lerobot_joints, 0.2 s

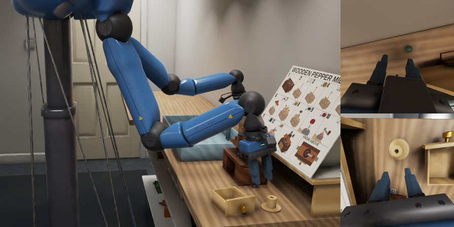R joints 31 18 103 4 -109 -133, 501 -453 78, 21 -5 -98, -95 -24 -19, 34. L joints 3 41 61 3 -87 -26, 721 241 61, 26 -4 -96, -37 -92 -6, 42. Torso joints 709. Base. Camera 43 -1396 505, 18 96 -23, 98 -18 2
{"right_j1.pos": 31.2, "right_j2.pos": 17.9, "right_j3.pos": 103.3, "right_j4.pos": 4.0, "right_j5.pos": -109.4, "right_j6.pos": -133.3, "right_grip.pos": 36, "left_j1.pos": 3.4, "left_j2.pos": 40.9, "left_j3.pos": 60.9, "left_j4.pos": 3.1, "left_j5.pos": -86.9, "left_j6.pos": -25.7, "left_grip.pos": 45, "t1.pos": 709.3, "forward.pos": 0.0, "left.pos": 0.0, "turn_left.pos": 0.0}

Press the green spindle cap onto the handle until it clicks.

{"right_j1.pos": 31.2, "right_j2.pos": 17.8, "right_j3.pos": 103.4, "right_j4.pos": 4.0, "right_j5.pos": -109.5, "right_j6.pos": -133.3, "right_grip.pos": 36, "left_j1.pos": 0.5, "left_j2.pos": 42.8, "left_j3.pos": 54.4, "left_j4.pos": 2.0, "left_j5.pos": -80.4, "left_j6.pos": -10.7, "left_grip.pos": 45, "t1.pos": 709.3, "forward.pos": 0.1, "left.pos": 0.2, "turn_left.pos": 0.0}
